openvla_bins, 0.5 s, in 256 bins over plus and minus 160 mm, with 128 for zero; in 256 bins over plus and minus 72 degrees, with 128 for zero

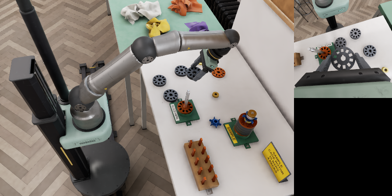R 225 -123 1115, -50 53 69, 1 -79 61, 76. Base. Camera 976, 0 -61 -79

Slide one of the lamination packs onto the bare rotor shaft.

115 140 79 128 80 66 152 128 128 128
